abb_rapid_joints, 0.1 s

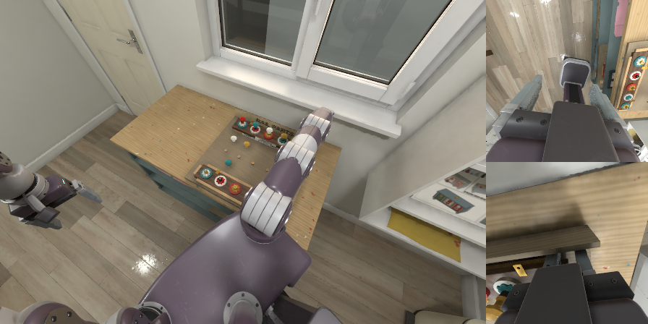R joints 76 87 -3 40 1 53 -5, 202 -744 47, 2 -4 -100, -95 -31 -1, 30. L joints -2 13 2 109 0 55 2, 415 176 360, 0 0 -100, 0 -100 0, 94. Torso joints 767. Base. Head -43 57. Camera -7 -50 849, 40 -36 -84, -68 -73 0
T_ROB_R: MoveAbsJ [76.0,87.5,-2.8,39.9,0.9,53.0,-4.7], vmax, fine, tool0;
T_ROB_R: g_MoveTo 30.3;
T_ROB_L: MoveAbsJ [-1.7,13.3,2.0,109.3,0.1,55.4,1.6], vmax, fine, tool0;
T_ROB_L: g_MoveTo 94.0;
Set_torso [766.7];
Set_base [0.0,0.0,0.0];
Set_head [-42.7,57.3];

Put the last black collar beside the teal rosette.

T_ROB_R: MoveAbsJ [76.0,90.3,-3.3,37.4,0.9,52.9,-4.7], vmax, fine, tool0;
T_ROB_L: MoveAbsJ [-1.6,13.3,2.0,109.3,0.1,55.4,1.6], vmax, fine, tool0;
